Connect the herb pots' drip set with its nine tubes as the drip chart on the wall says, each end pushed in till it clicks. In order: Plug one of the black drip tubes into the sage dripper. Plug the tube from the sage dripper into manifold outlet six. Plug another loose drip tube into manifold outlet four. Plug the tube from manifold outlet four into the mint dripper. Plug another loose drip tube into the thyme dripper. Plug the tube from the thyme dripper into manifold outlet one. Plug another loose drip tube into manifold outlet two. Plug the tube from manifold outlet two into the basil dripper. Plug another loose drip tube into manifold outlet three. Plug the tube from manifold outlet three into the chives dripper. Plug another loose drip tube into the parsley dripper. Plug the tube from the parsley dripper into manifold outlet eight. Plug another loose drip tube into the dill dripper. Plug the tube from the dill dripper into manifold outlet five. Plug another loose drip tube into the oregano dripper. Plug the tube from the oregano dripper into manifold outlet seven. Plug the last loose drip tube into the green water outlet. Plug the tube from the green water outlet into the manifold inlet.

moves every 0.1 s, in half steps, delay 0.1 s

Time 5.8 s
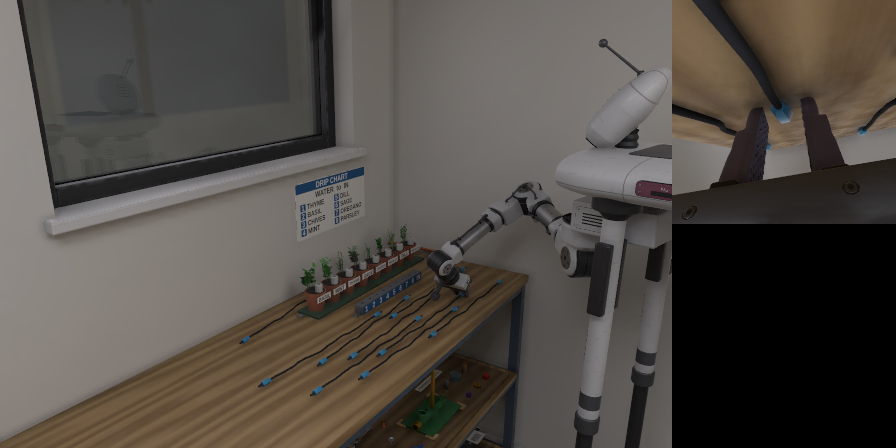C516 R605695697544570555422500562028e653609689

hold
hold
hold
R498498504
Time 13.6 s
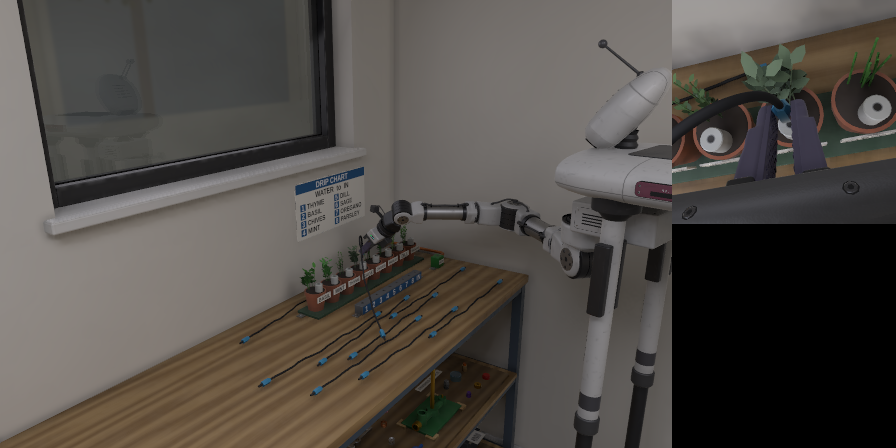C516 R520663720446573542561500579013e642623689

R500522500
R503526501
R503524501501500502500
R501522502
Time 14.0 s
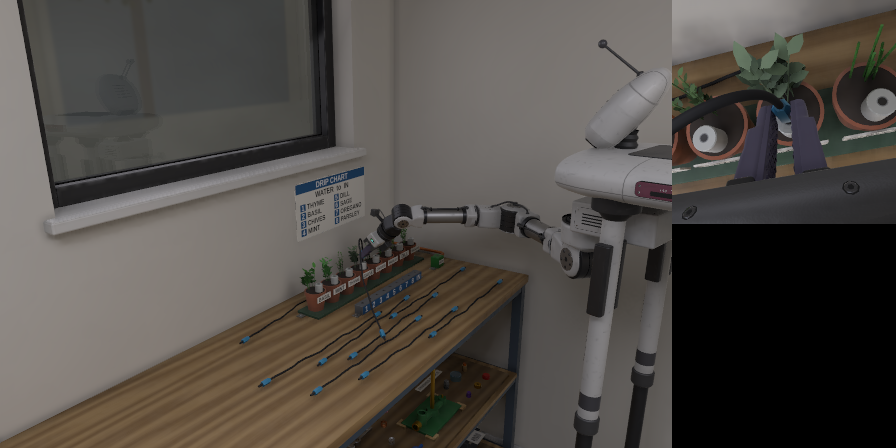C516 R520668720445572543562501579013e642626690

R500524500
R498530501
R498530501
R499536503
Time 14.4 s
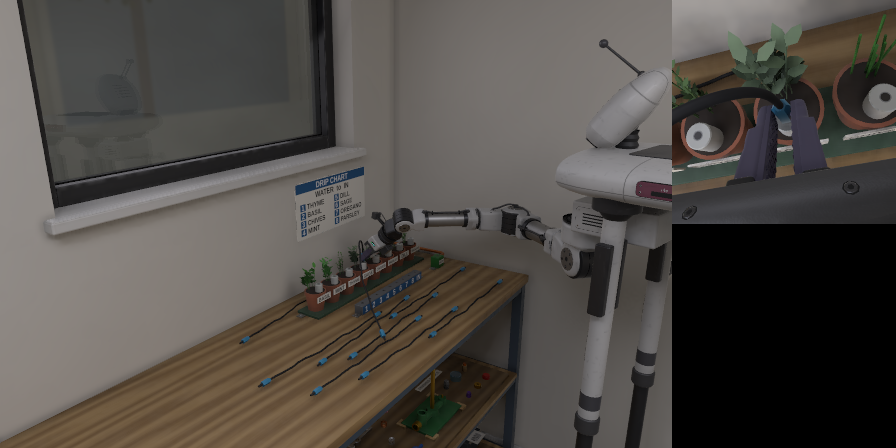C516 R520669719444571543562500579013e643628690

R499542503
R499544503
R499542503
R499546503
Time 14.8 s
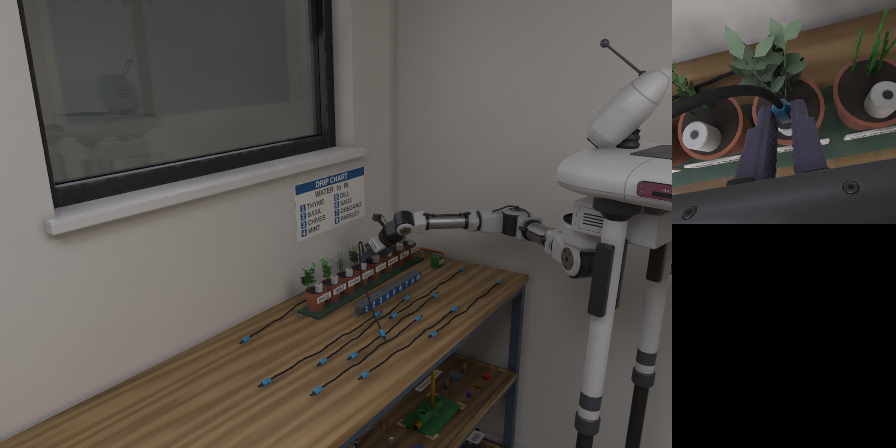C516 R520670719443570544562501579013e643630690

R499548503
R499552503
hold
R499554503
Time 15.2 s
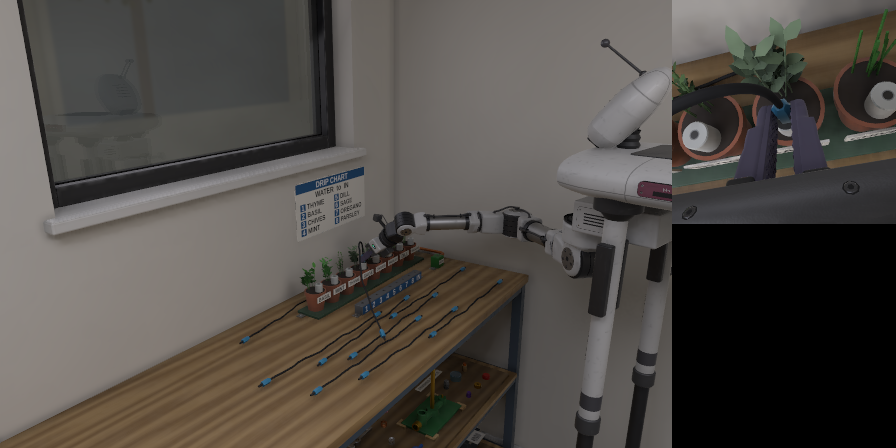C516 R520670719442568545562501579013e644630690

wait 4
R499538503
R498524501
R498512501
R498504501
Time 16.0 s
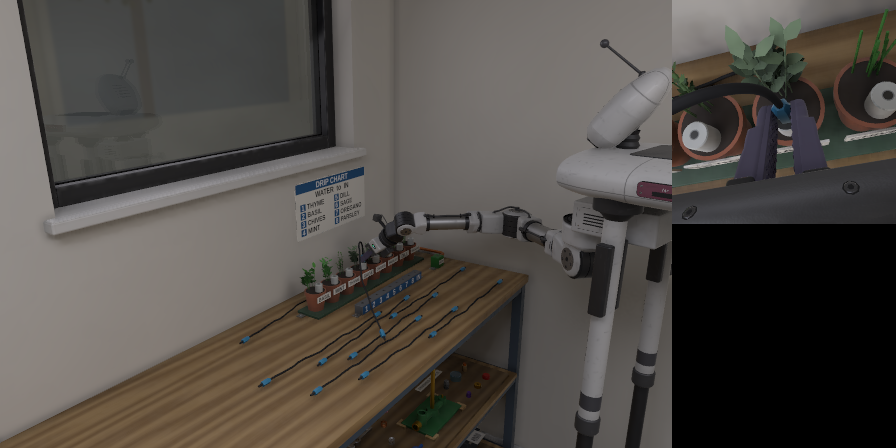C516 R520670719443569544562501579013e644630690

R498502501
hold
hold
R498498501
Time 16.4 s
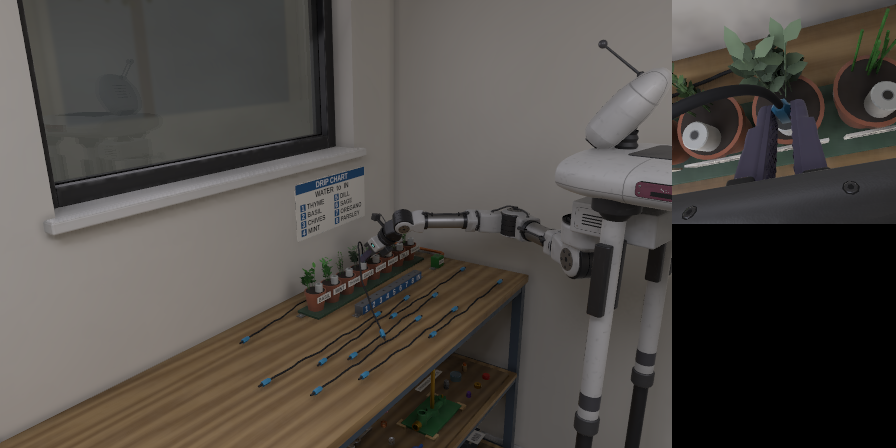C516 R520670719445572543562501579013e643630690

R500494500
R500492500
hold
hold
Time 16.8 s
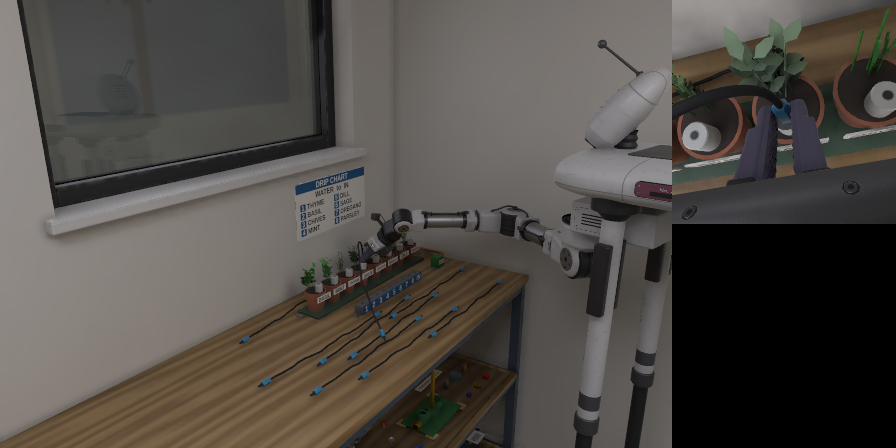C516 R520670720446572542562501579013e642629690

R502498499
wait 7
R500500500500500500513
hold
hold
hold
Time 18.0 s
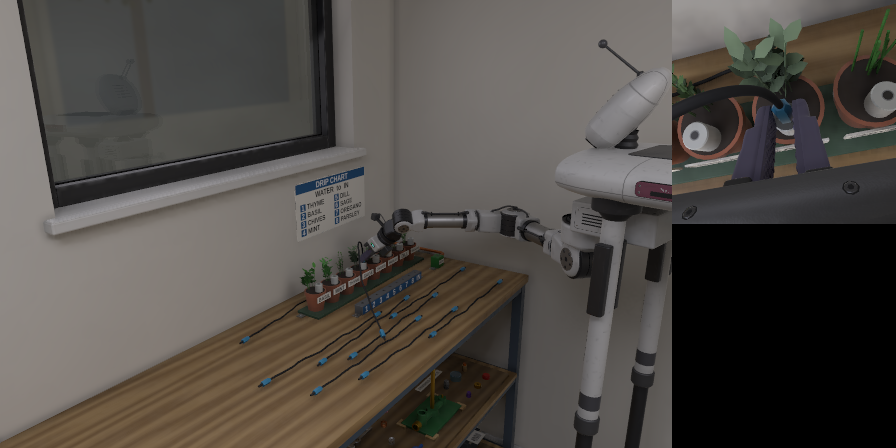C516 R520670720445572543562501579026e642629690

R503500498
R512494492
R524488482
R544484466
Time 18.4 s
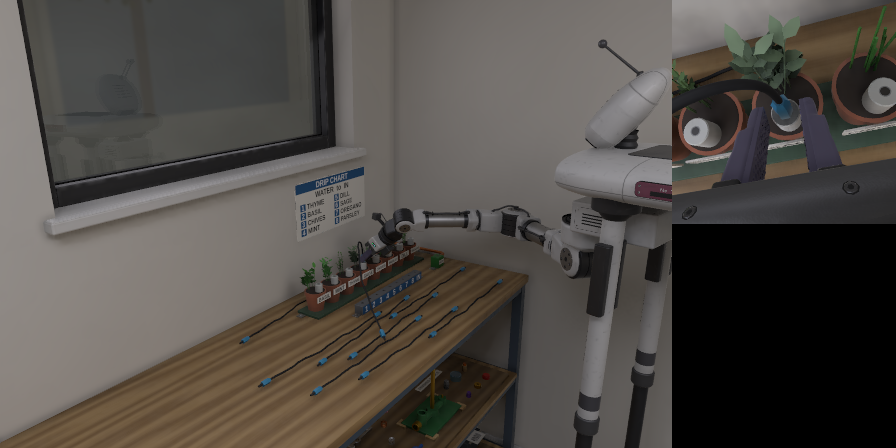C516 R522669718445572543562501579026e645629690

R563484451499500498503e560490510
R582486436e576486509
R591488424e584484507
R594494418498502497500e574488503
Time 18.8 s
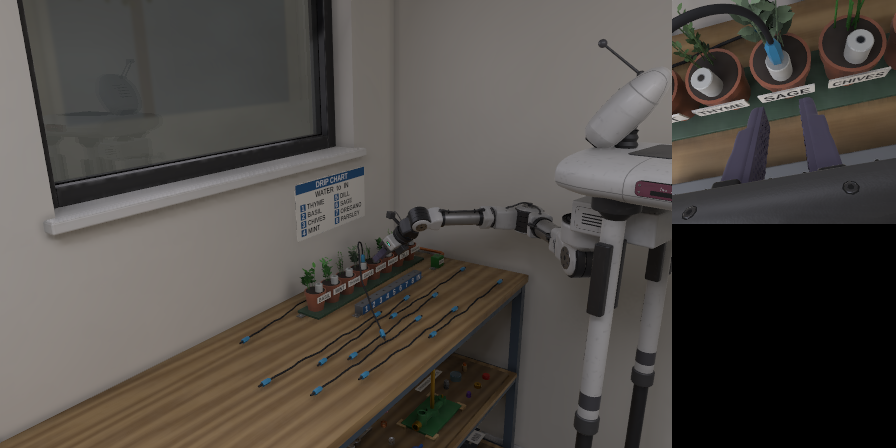C516 R535666708445572543562500579026e655627692

R586496416493506493500e555484499
R572498413487510484500e521474498
R554506411479514476500e484474498
R525500408470520470500e441470498
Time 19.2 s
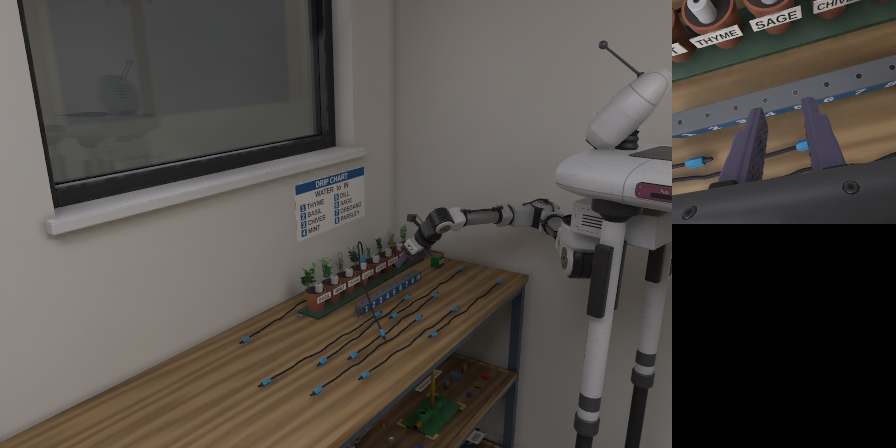C516 R551665691452578541566501575029e666624692

R504508406464524464500e410476495
R482512408461526463500e386484487
R467518411459526465500e379498480
R456520412456526467500e382512475
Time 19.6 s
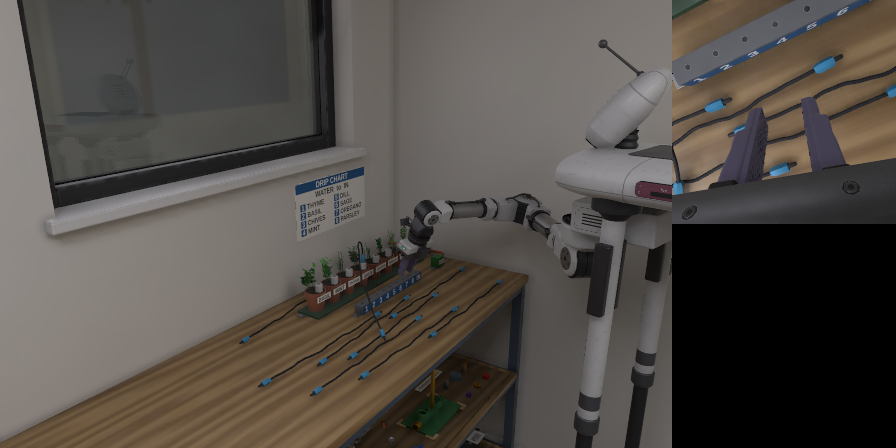C516 R551666673478594526577501563029e651619691

R449520414454526471500e385522468
R448522415452526472500e397528465
R447522417453526473500
R448522419453526476500
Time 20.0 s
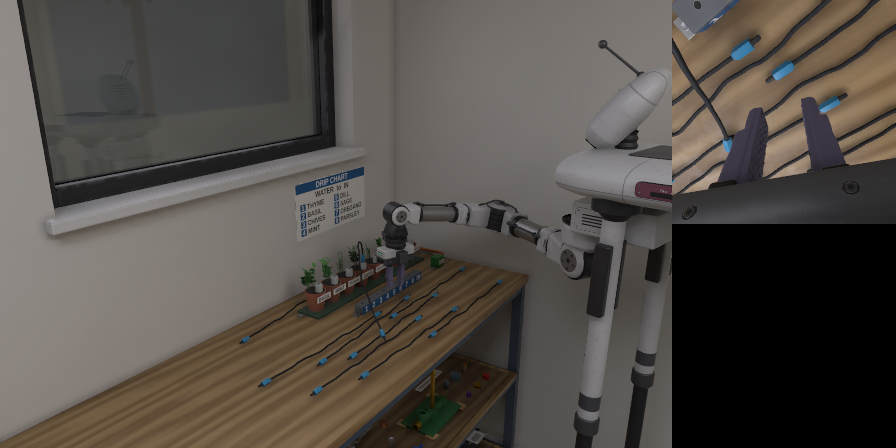C516 R541671656502600496588500548029e628623685

R450524418452526479500
R456532423450526483500
R463538431451526485500
R473544446456524488500e482562481
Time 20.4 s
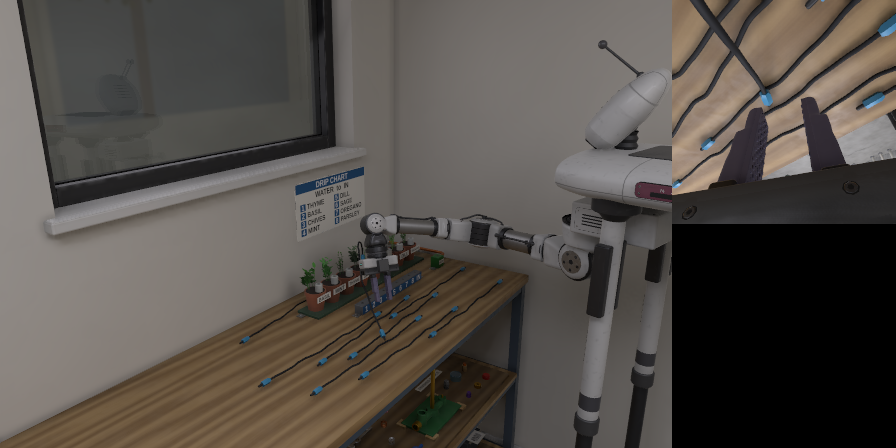C516 R532676640513591462595500531029e614633677

R482542459463520491500e494554487
R493536476472514494500
R497528485482510498500
R499514496
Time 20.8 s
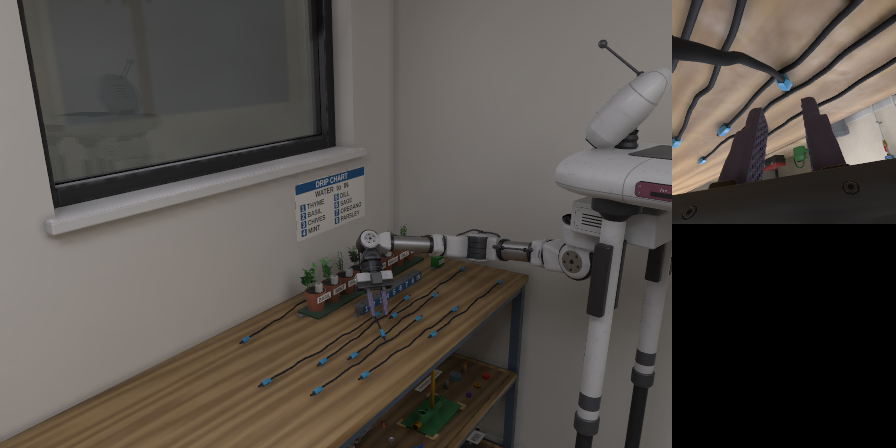C516 R529684632512579440598499519029e612645674

hold
R500500500500500500500
hold
R500500500500500500496
R501502497507498500500
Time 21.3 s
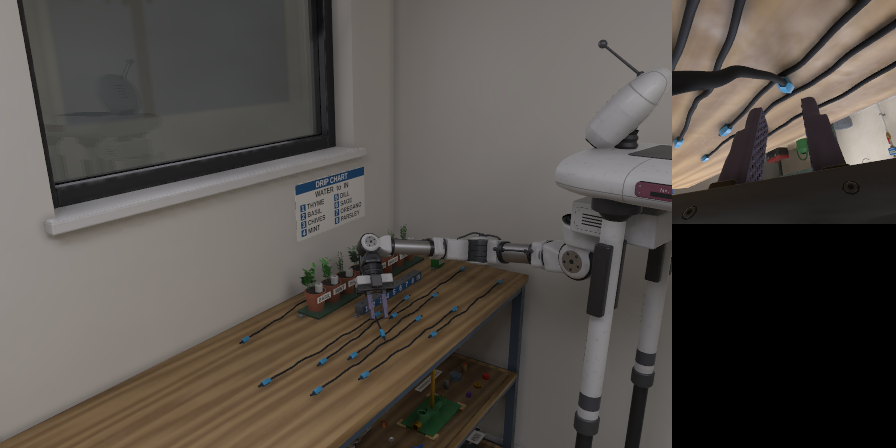C516 R529685631511577438598500517029e612647674

R503506491517496503491
R505514482529492507500
R508522476537490509500
R508530476533492507500
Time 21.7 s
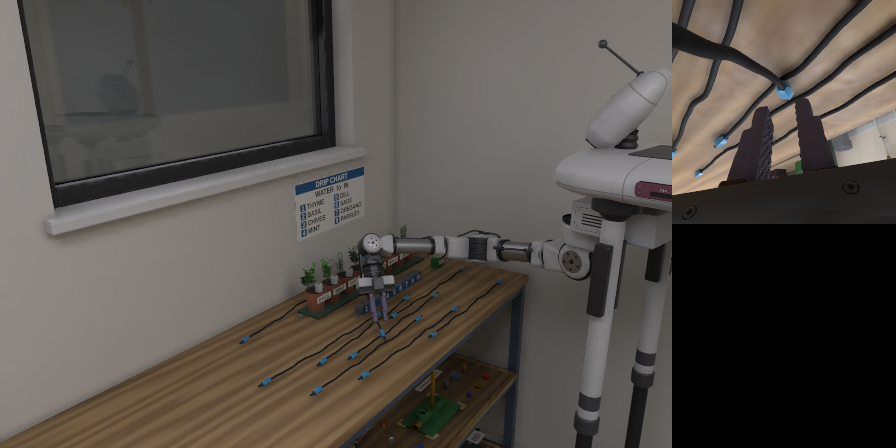C516 R530688628510588453598500522020e612644674

R503536479519496504500
R498530487e495502496
R490516492
R488504496
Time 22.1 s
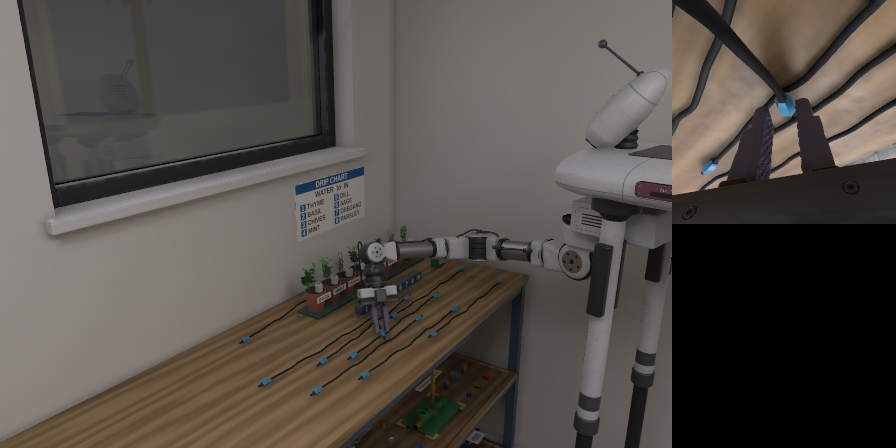C516 R530693625510591461597500524020e611644674

R488500496
R493500497
hold
hold
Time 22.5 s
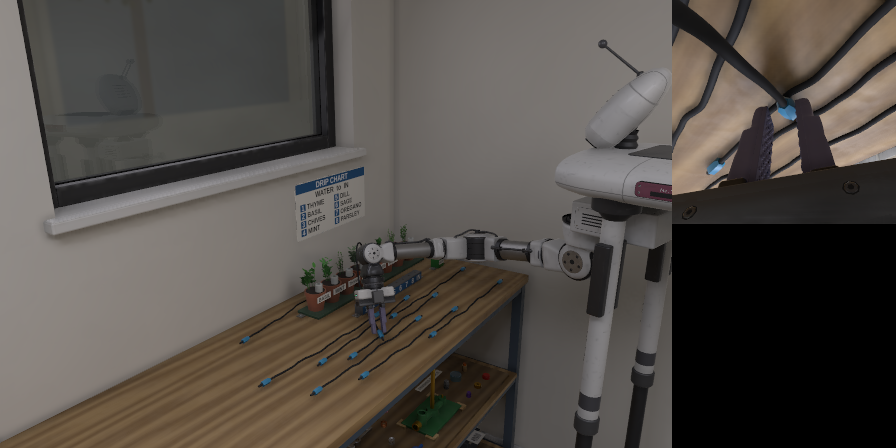C516 R528693625510591461597500524020e609643673

hold
R497504499503500501500
R497508499
R497508499
R500508500
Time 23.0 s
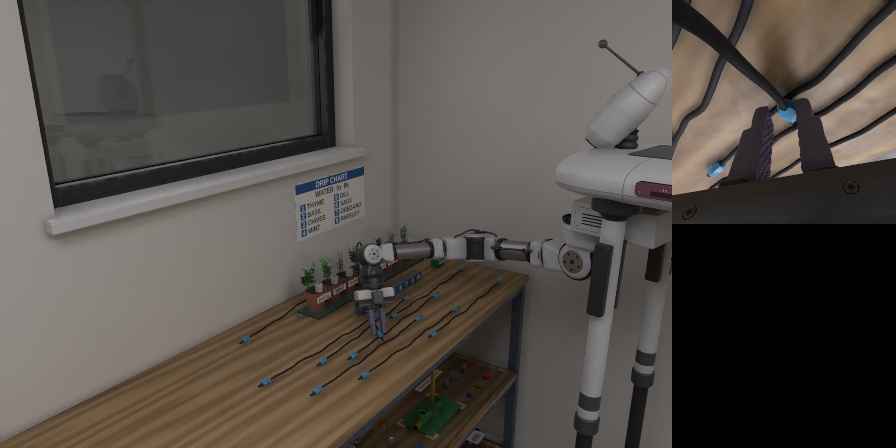C516 R528694625510592462597500524020e609643672

hold
hold
R500500500500500500480
hold
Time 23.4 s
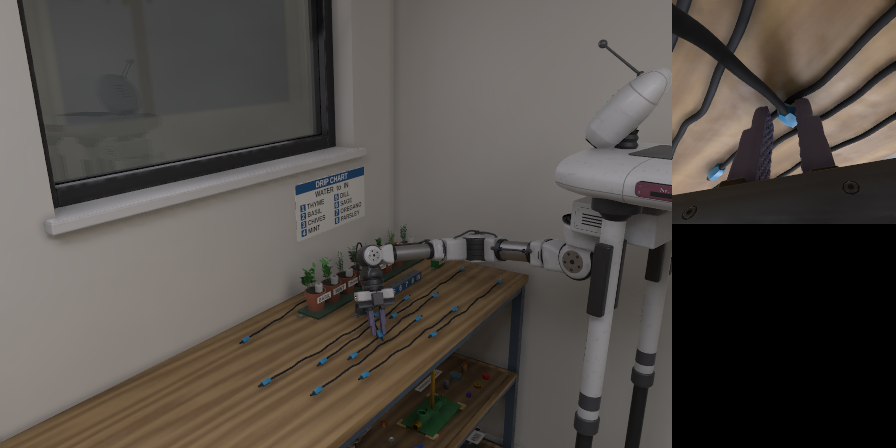C516 R528695625509592462597500524020e609644672

hold
hold
R500498500
R500484500
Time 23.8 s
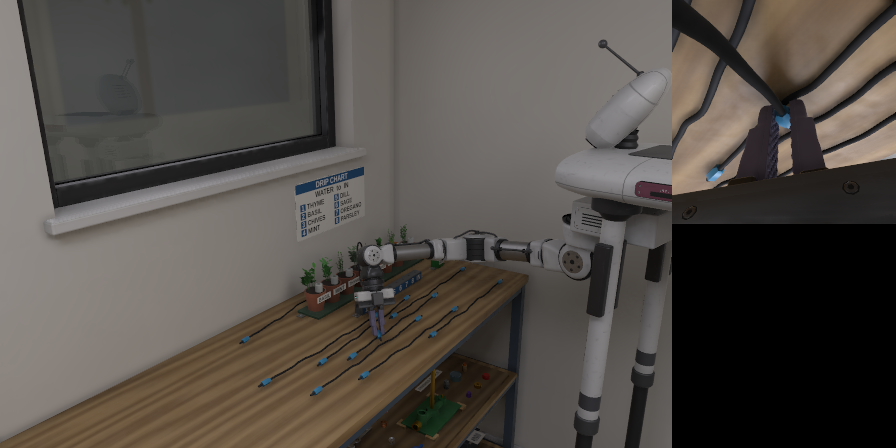C516 R528695625509592462597500524011e609644672

R500466500
R500456500
R500458500
R500474500
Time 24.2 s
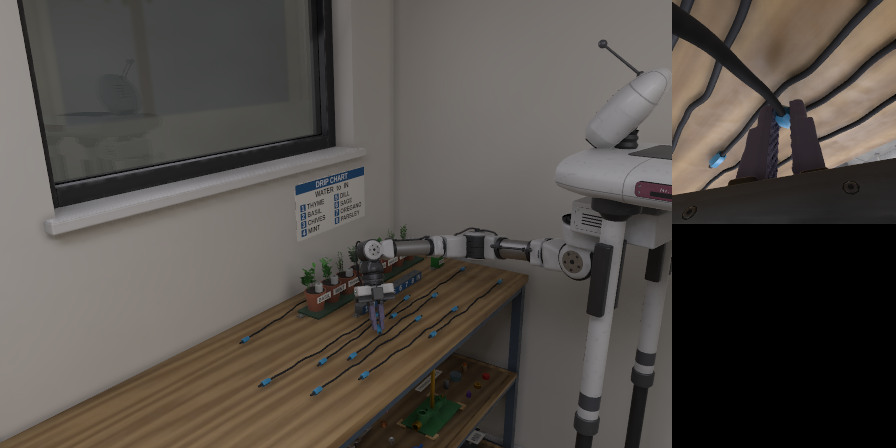C516 R528690625509592462597500524011e609642673

R499488498
hold
R500500500
hold
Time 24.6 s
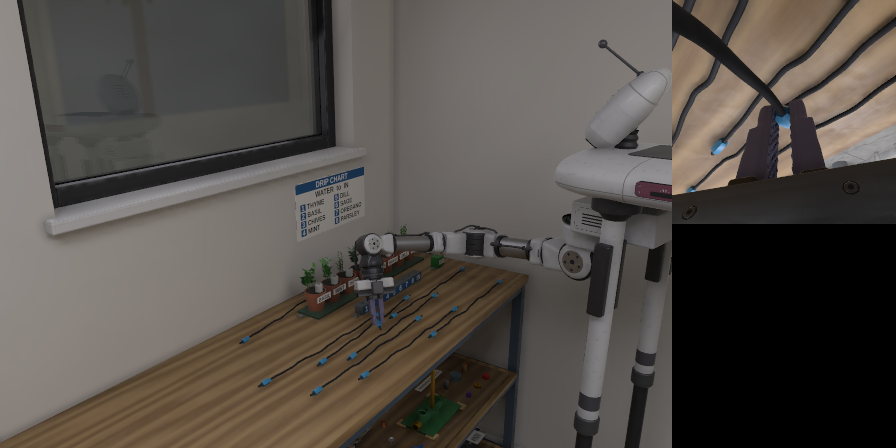C516 R528686625509592462597500524011e608640673

hold
R506490508506496501500
R512480521511492502500e506474508
R521466542522488507500e514454517
R530460559530482509500e532446527
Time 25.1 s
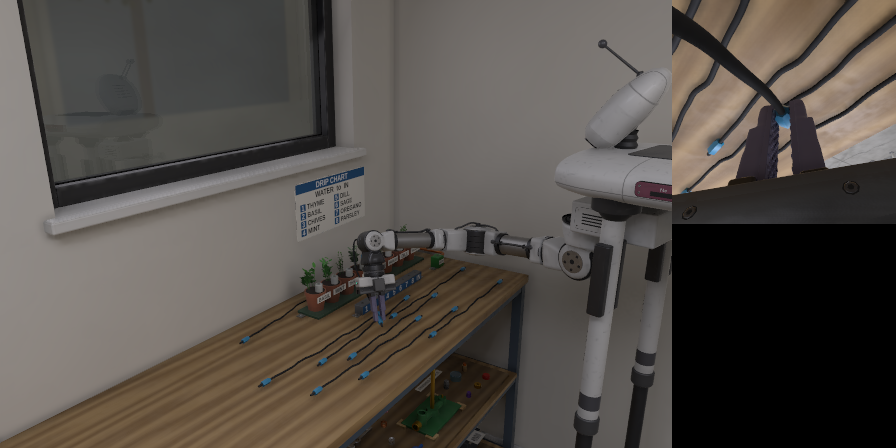C516 R529684627510594467596500527011e609638673

R543458582541478514500e545440535
R553466597544474516500e563446540
R559474607547472519500e583450545
R564486611545472520500e600460546
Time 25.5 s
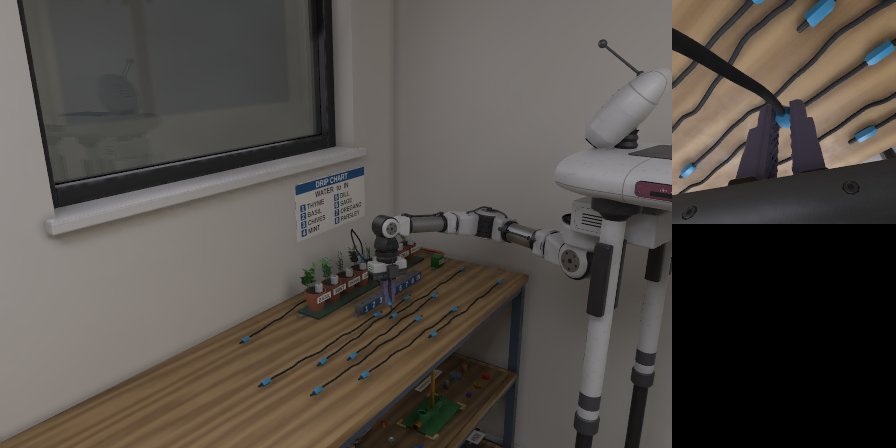C516 R538676644502600495591500542011e618627680

R564490614544472523500
R565492615544472526500
R564492614543472529500e639486532
R562494615540472531500e653496523
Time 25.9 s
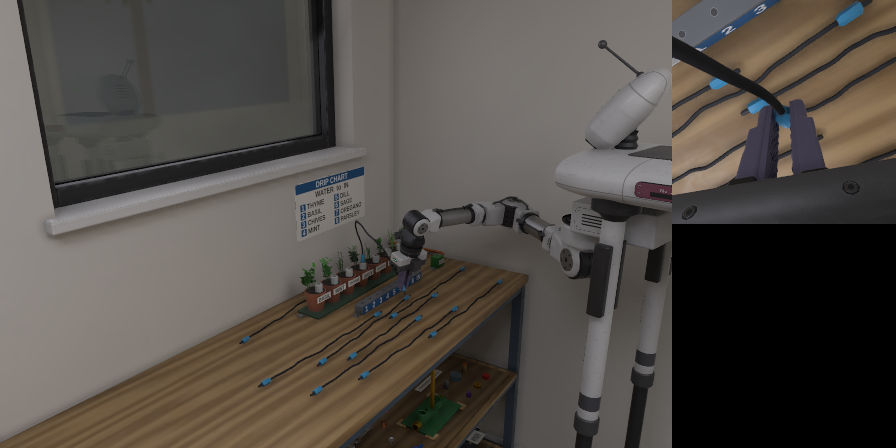C516 R551674667482595524580500560011e640621689

R552502617537472530500e649510511
R541510615533474531500e640532500
R518516606529478529500e609538494
R497518593524482525500e570542494
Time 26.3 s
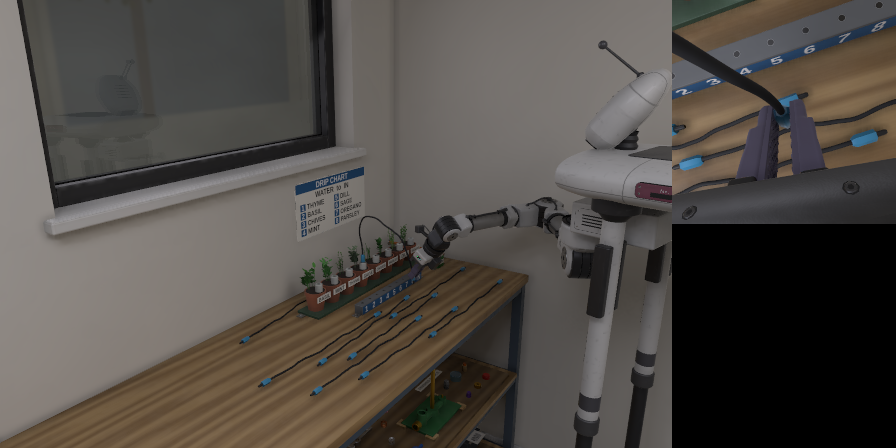C516 R560674691456580540568500574011e670623692

R475522577516488516500
R460520565507494510500
R452516551503498505500e467514505
R456512539e460504505
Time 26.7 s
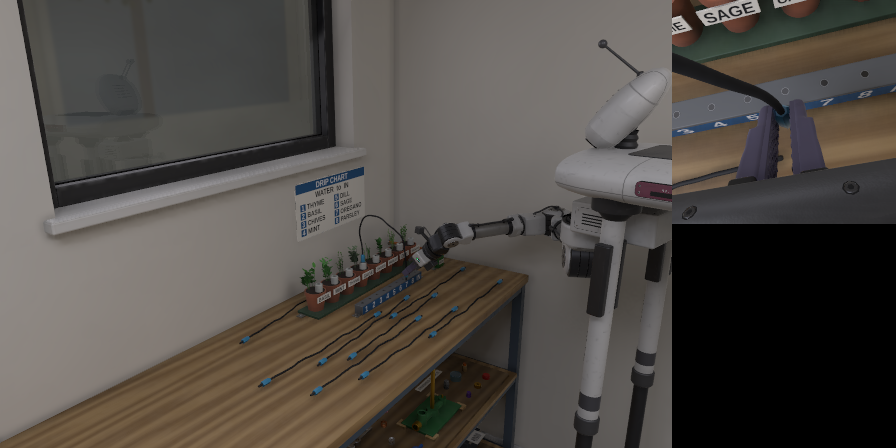C516 R555678706445571544562499579011e678630691

R466508525e469500504
R478504514
R490504507
hold
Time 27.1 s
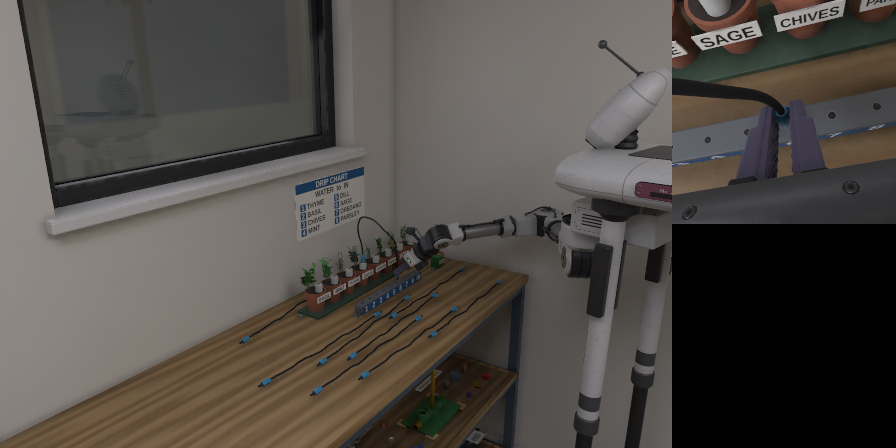C516 R549680711445571544562499579011e671631692

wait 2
R500502500
R499508498499500503500
R499516498
R500520500
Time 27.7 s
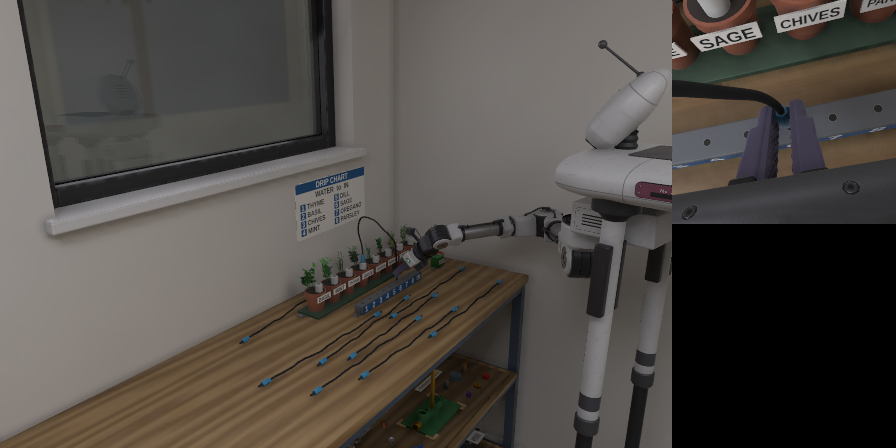C516 R548681711444570544562499579011e671632692

R500522500
R500522500
R502524499500500500500
R500530500
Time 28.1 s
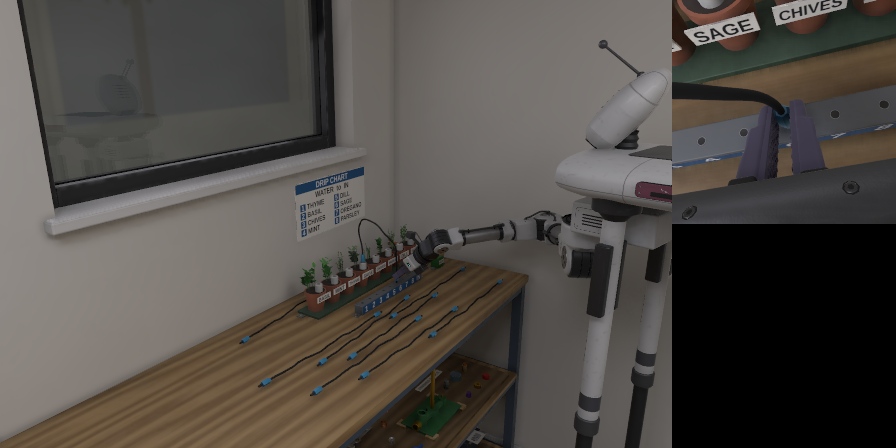C516 R548684710443569545562500579011e672636691

R500534500
R500536500
R500540500
R500544500
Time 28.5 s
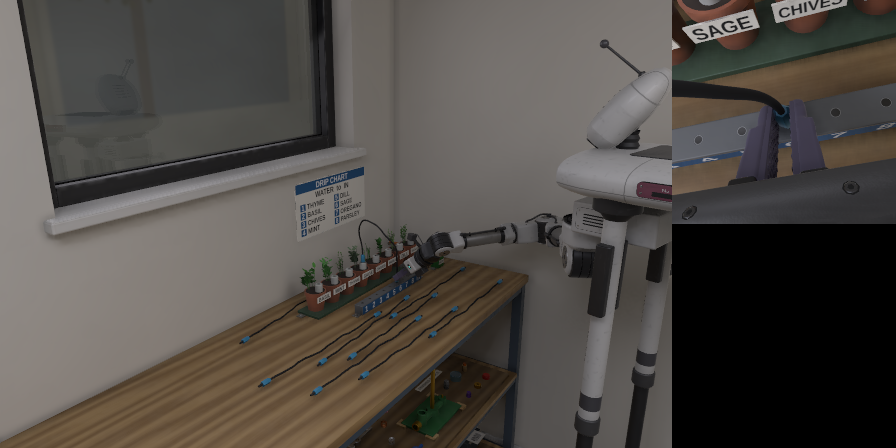C516 R548685710442567546562500579011e672637691

hold
R498546501
R498548501
hold
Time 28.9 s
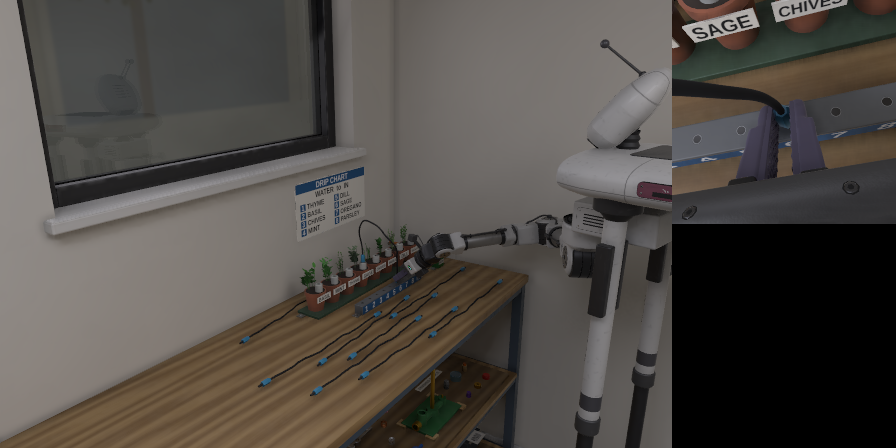C516 R548686710442567546562500579011e672638691

R500542500
R500544500
hold
R500546500
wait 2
R500530500
R500516500
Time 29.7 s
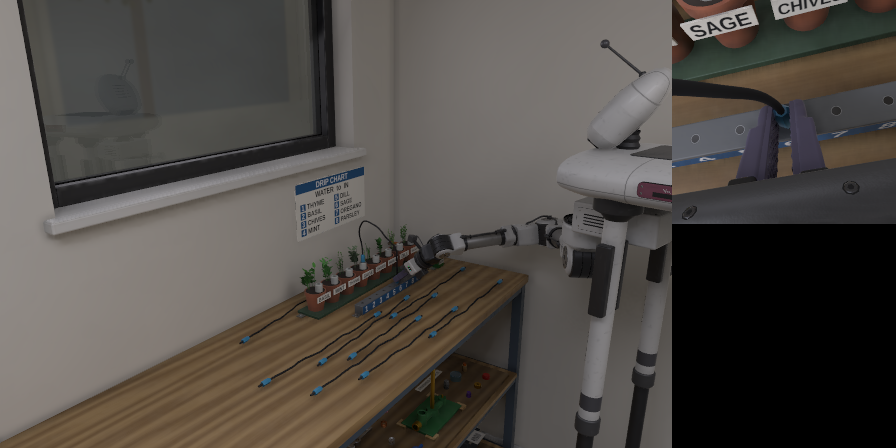C516 R548686710441567546562500579011e672639691

R500506500
R500496500
R500494500
hold
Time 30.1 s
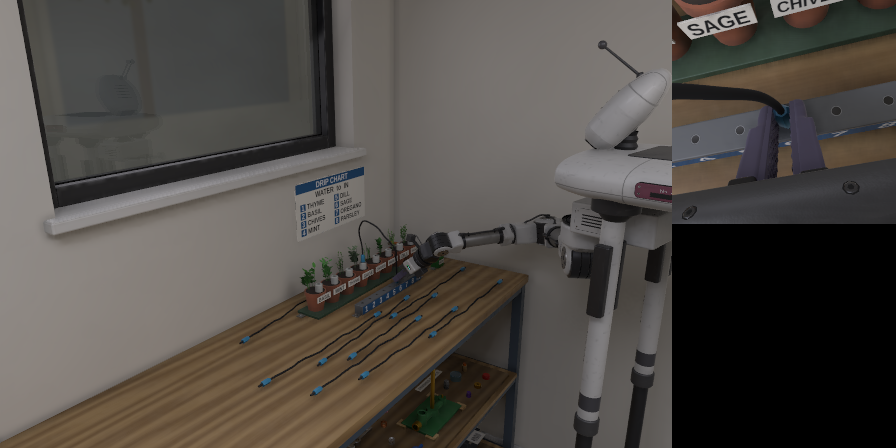C516 R548686710444570544562500579011e672638691

hold
R502498499
hold
hold
hold
R502498499500500500515
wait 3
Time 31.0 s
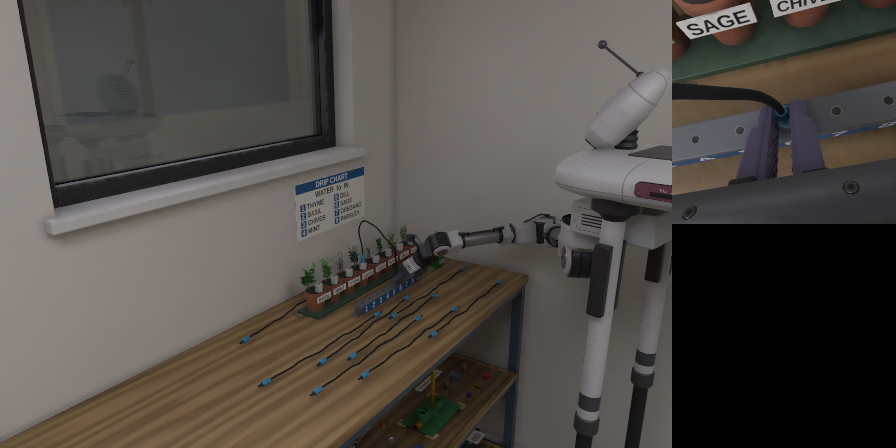C516 R548686710444570544562500579014e671637691

hold
R500502500
R503500498
R511490491
R521478481500498500500
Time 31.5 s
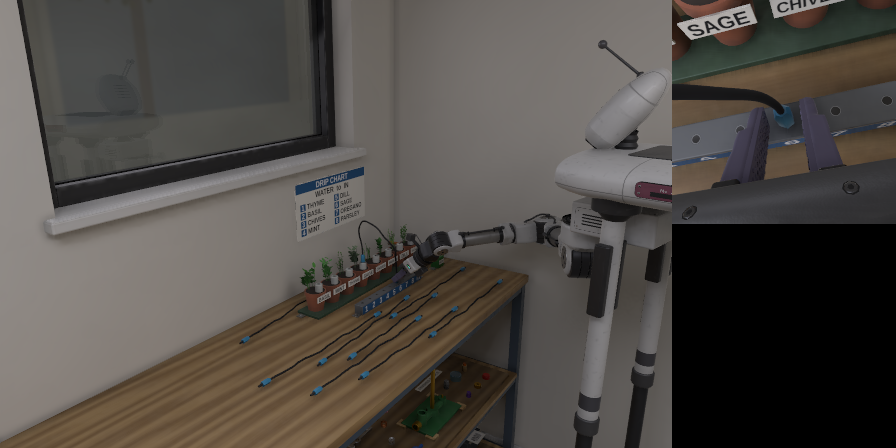C516 R549686710444570544562500579026e672637691

R532468469498494497500
R539462457493490490503e535458498
R540456445489482483500
R535456438486474476500
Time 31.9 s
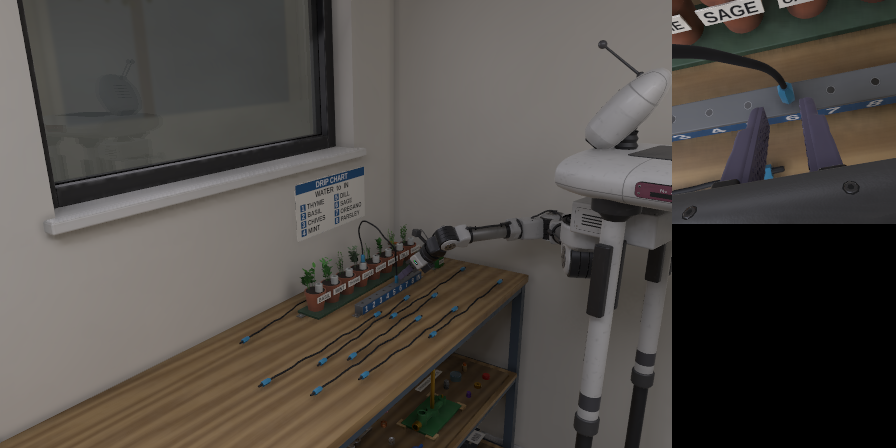C516 R555679703445573539558500582026e678629691

R526460435483466471500e501430497
R514466435482462466500
R501472437483460461500
R488478436485460460500
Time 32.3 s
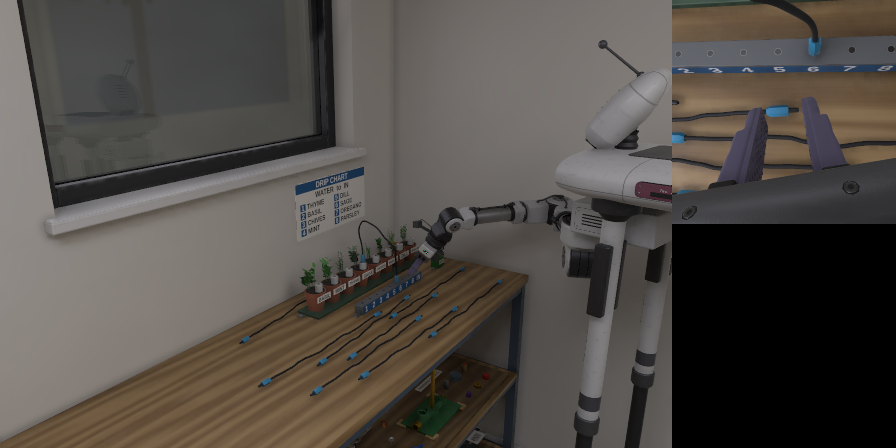C516 R560672692452585522540499592029e678619690

R474486436488460460500
R462494436492460460500
R453498437496460457500e371472487
R451500437498460458500e364472476
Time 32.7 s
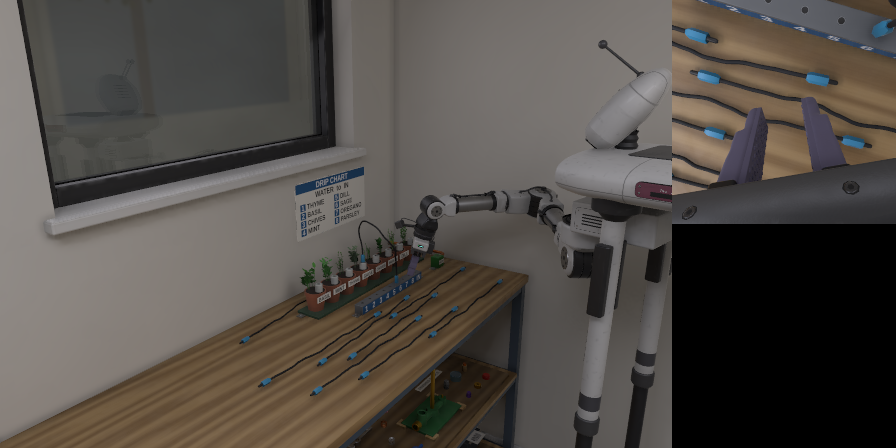C516 R556668679475597504513500599029e660613691

R451500437501460458500e361478465
R449500438504460459500e362486455
R448502441507460460500e361492444
R447508446509460460500e366500433
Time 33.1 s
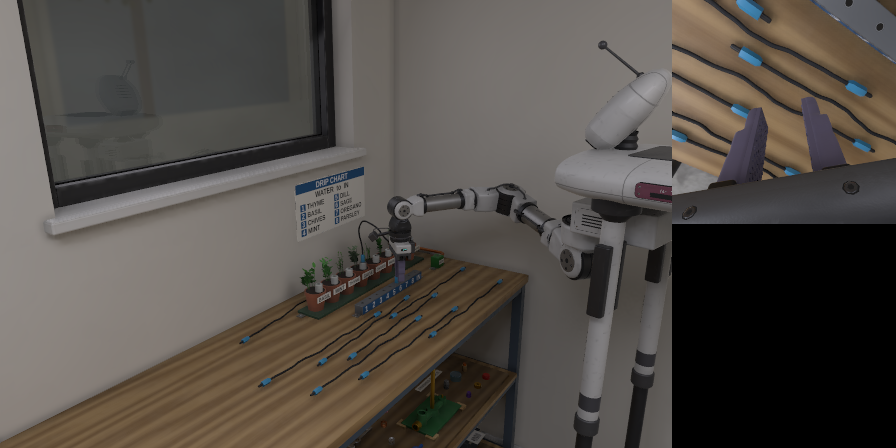C516 R546668667504600501484500599029e632608684

R444514456515460461500e370506421
R440518463516460463500e375512410
R436526473519460463500e380512395
R439534481523460466500e392514389
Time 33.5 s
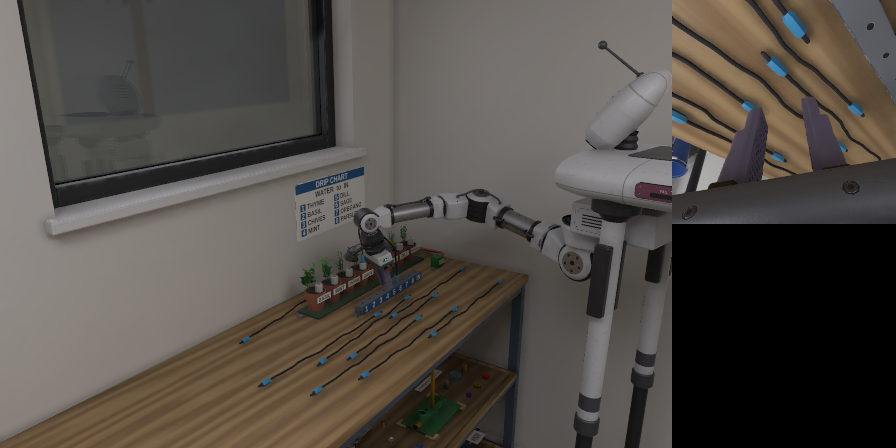C516 R535671657530594514457500590029e606609669

R450542490525460469500e410524397
R466546499526462471500e433536415
R483546507524466474500e456538441
R494540509521472481500e474528465
